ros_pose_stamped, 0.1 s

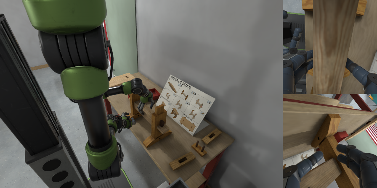R 345 111 104, 58 67 -46, -54 74 40, 27, tips 0 -22 145, 12 22 147, -12 22 147. L 452 54 159, -1 -1 -100, 100 1 -1, 50, tips 0 33 145, 12 -34 147, -12 -34 147. Base. Camera 26 -574 833, 43 70 -57, 84 -54 -2
right_pose: {position: {x: 0.3453, y: 0.1115, z: 0.1039}, orientation: {x: -0.164, y: 0.838, z: 0.320, w: 0.411}}
right_gripper: {position: 0.0271}
right_thumb: {thumb_x: 0.0000, thumb_y: -0.0223, thumb_z: 0.1451}
right_index: {index_x: 0.0115, index_y: 0.0218, index_z: 0.1468}
right_middle: {middle_x: -0.0115, middle_y: 0.0220, middle_z: 0.1466}
left_pose: {position: {x: 0.4521, y: 0.0544, z: 0.1585}, orientation: {x: -0.704, y: -0.710, z: 0.007, w: 0.003}}
left_gripper: {position: 0.0496}
left_thumb: {thumb_x: 0.0000, thumb_y: 0.0329, thumb_z: 0.1446}
left_index: {index_x: 0.0115, index_y: -0.0339, index_z: 0.1465}
left_middle: {middle_x: -0.0115, middle_y: -0.0338, middle_z: 0.1467}
base: {forward: 0.0000, left: 0.0000, turn_left: 0.000}

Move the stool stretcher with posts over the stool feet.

right_pose: {position: {x: 0.3449, y: 0.1114, z: 0.1041}, orientation: {x: -0.164, y: 0.838, z: 0.320, w: 0.412}}
right_thumb: {thumb_x: 0.0000, thumb_y: -0.0221, thumb_z: 0.1451}
right_index: {index_x: 0.0115, index_y: 0.0218, index_z: 0.1460}
right_middle: {middle_x: -0.0115, middle_y: 0.0223, middle_z: 0.1471}
left_pose: {position: {x: 0.4516, y: 0.0543, z: 0.1545}, orientation: {x: -0.704, y: -0.710, z: 0.007, w: 0.003}}
left_gripper: {position: 0.0347}
left_thumb: {thumb_x: 0.0000, thumb_y: 0.0050, thumb_z: 0.1355}
left_index: {index_x: 0.0115, index_y: -0.0089, index_z: 0.1396}
left_middle: {middle_x: -0.0115, middle_y: -0.0092, middle_z: 0.1403}
base: {forward: -0.0001, left: -0.0002, turn_left: 0.000}
